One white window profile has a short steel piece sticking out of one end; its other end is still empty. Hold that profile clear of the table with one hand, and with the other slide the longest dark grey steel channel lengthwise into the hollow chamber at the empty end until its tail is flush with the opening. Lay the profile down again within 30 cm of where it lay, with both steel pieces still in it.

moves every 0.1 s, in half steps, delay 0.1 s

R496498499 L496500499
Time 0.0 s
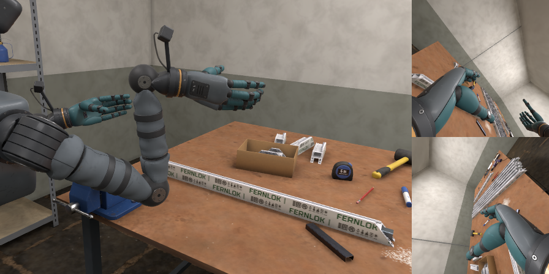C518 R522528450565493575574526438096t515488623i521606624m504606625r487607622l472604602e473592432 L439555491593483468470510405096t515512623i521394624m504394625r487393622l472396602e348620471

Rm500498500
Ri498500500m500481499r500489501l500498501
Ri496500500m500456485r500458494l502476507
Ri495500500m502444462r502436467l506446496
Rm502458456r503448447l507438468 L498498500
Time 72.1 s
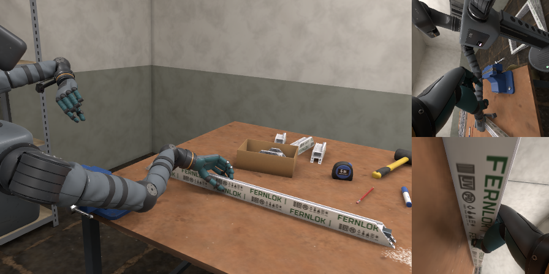C518 R523626517575556465548490587039t514516625i521569625m505570625r487559620l472565610e464604446 L400575523557581487501515599021t515478624i515427625m506456574r490460566l479461559e330553512

Rt500499500i499502500m500501500r500502500l500502500
Rt500499499i500502499m500502499r500503500l500503500
Rt500498500i500502500m500502500r500504500l500503500
Rt500496499i500507500m500507500r500512501l500510500
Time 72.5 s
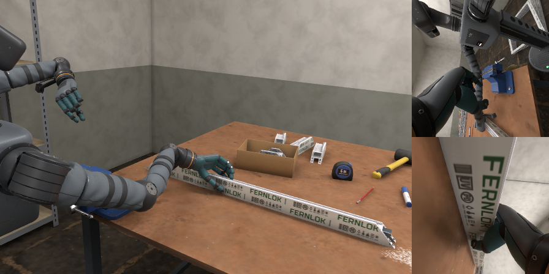C518 R523626516574558465549490587044t514513624i521572625m505572625r487560619l472567610e464604446 L400575523557581487501515599021t515478624i515427625m506456574r490460566l479461559e330553512

R500502498t501492500i500512500m499512500r500521502l500517500
Rt501488500i500516500m499516500r500530501l500518500
Rt501492500i500513500m499514500r501529501l501514499
Rt500497500m500507500r501520499 L501500496
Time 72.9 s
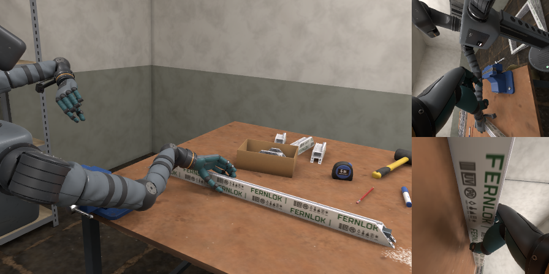C518 R523627517573558464549491586067t515504624i521586626m504587625r487584621l472587610e464604447 L400576523557581487501515599021t515478624i515427625m506456574r490460566l479461559e330553512

Rm500502500r501504500l500504499
Rt500501500m500499500r500497501
Rr500494501
hold
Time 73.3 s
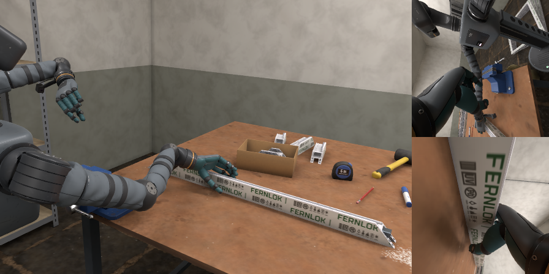C518 R523627517573558464549491586073t515503624i521591626m504591625r488593621l473591609e464604446 L400576523557581487501515599021t515478624i515427625m506456574r490460566l479461559e330553512

hold
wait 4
R499488498
R496468499
R492444498
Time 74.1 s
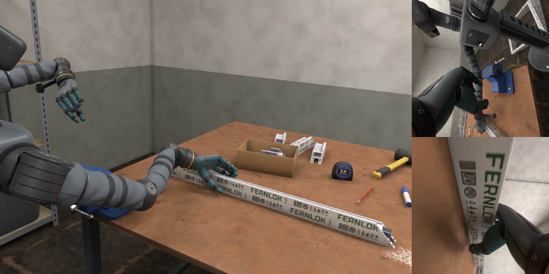C518 R523626517573558464549491586072t515503624i521591626m504590625r488591621l473591609e464604447 L400576523557581487501515599021t515478624i515427625m506456574r490460566l479461559e330553512

R487424493
R484414483
R479416468
R477424455
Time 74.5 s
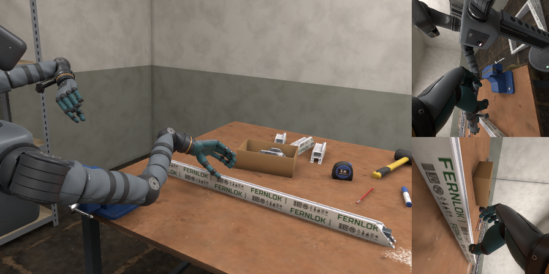C518 R520611516573558465549490587072t515503624i521591626m504590625r488591621l473591609e466600447 L400576523557581487501515599021t515478624i515427625m506456574r490460566l479461559e330553512

R476436448
R480446449
R483454454
R486468465
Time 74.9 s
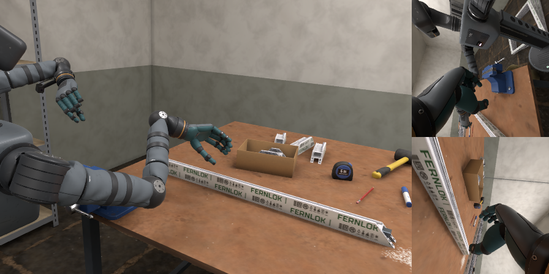C518 R515596506574558465549490587072t515503624i521591626m504590625r488591621l472591609e470600443 L400576523557581487501515599021t515478624i515427625m506456574r490460566l479461559e330553512

R492484482
hold
hold
hold
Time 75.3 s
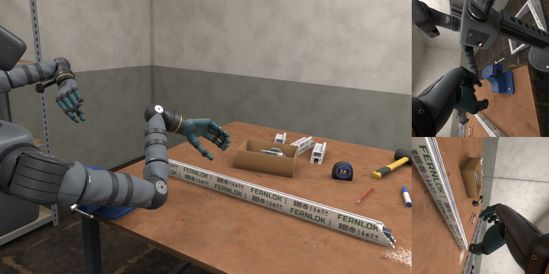C518 R513592501573558465549491587072t515503624i521591626m504590625r488591621l472591609e471599442 L400576523557581487501515599021t515478624i515427625m506456574r490460566l479461559e330553512

hold
hold
hold
hold
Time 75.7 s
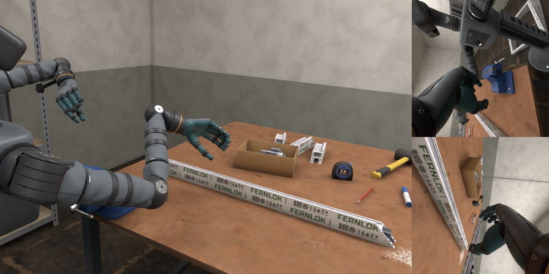C518 R513592501573558464549491586072t515503624i521591626m504590625r488591621l472591609e471599442 L400576523557581487501515599021t515478624i515427625m506456574r490460566l479461559e330553512

hold
hold
hold
hold
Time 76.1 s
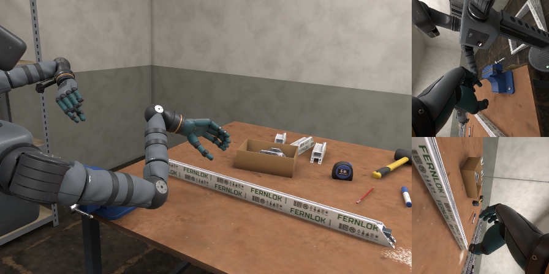C518 R513592502573558464549491586072t515503624i521591626m504590625r488591621l472591609e471599442 L400576523557581487501515599021t515478624i515427625m506456574r490460566l479461559e330553512

done
